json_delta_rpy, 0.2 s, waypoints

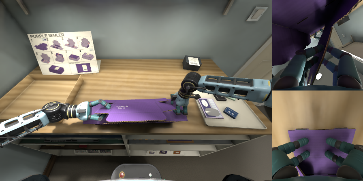R 435 -238 -2, 1 0 -100, -100 -1 -1, 36, tips 19 -27 111, 19 26 111, -19 25 111, -19 -27 111. L 364 134 96, 15 -97 -20, 86 3 50, 0, tips 16 22 130, 19 8 125, -19 -3 127, -19 10 126. Base. Head 0 49. Camera 122 2 512, 66 0 -75, 0 -100 0

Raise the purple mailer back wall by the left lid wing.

{"right": {"position": {"x": -0.2, "y": -0.3, "z": -9.8}, "rotation": {"roll": 0.0, "pitch": 0.5, "yaw": 0.0}, "grip": 0.38, "thumb": {"thumb_x": 0.0, "thumb_y": -2.6, "thumb_z": 1.4}, "index": {"index_x": 0.0, "index_y": 6.9, "index_z": 2.9}, "middle": {"middle_x": 0.0, "middle_y": 7.0, "middle_z": 3.7}, "ring": {"ring_x": 0.0, "ring_y": -2.7, "ring_z": 1.6}}, "left": {"position": {"x": 2.4, "y": -0.6, "z": -8.1}, "rotation": {"roll": 1.4, "pitch": 2.0, "yaw": 0.3}, "thumb": {"thumb_x": 2.2, "thumb_y": -28.7, "thumb_z": -14.0}, "index": {"index_x": 0.0, "index_y": 23.3, "index_z": -22.3}, "middle": {"middle_x": 0.0, "middle_y": 30.5, "middle_z": -23.3}, "ring": {"ring_x": 0.0, "ring_y": -28.6, "ring_z": -18.6}}, "base": {"forward": 0.2, "left": 0.0, "turn_left": 0.0}, "head": {"pan": -0.1, "tilt": -0.2}}
